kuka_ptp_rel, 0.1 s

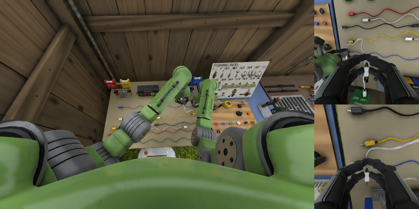R joints 18 -9 41 69 44 -125 -66, 460 -325 56, 1 0 -100, -2 100 0, 0, tips 19 -3 145, 18 5 147, -18 11 146, -18 -10 145. L joints -43 1 71 33 49 -119 -5, 431 -182 188, 1 -21 -98, 0 98 -21, 0, tips 18 3 146, 18 -5 147, -18 -11 146, -18 11 145. Torso joints 790. Base. Camera 94 -4 817, 45 -2 -89, -4 -100 0

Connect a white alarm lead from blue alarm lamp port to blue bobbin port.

L: GRIP(0.1)
SET_base({forward 3.2, left 0.1, turn_left 0.09})
